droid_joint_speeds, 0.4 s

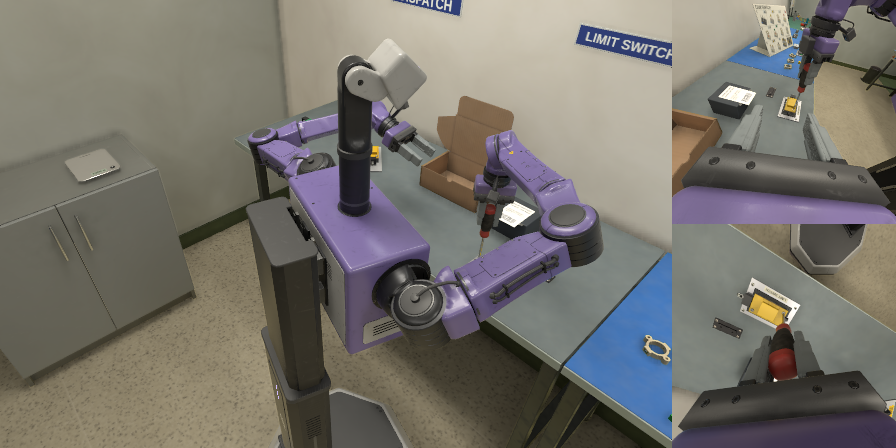R joints 114 11 79 89 82 101 167, 455 43 193, 1 1 -100, -83 56 0, 29. L joints 113 111 75 124 127 69 -83, 412 300 260, 39 -86 -34, -91 -42 0, 58. Torso joints 746. Base. Camera -270 -679 942, 30 72 -62, 92 -39 -2

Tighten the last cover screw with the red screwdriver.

[0.03, -0.01, 0.00, -0.01, 0.02, 0.03, -0.22, 0.79, 0.00, 0.01, 0.00, 0.01, 0.00, 0.00, 0.00, 0.39, 0.000, 0.000, 0.000, 0.000]
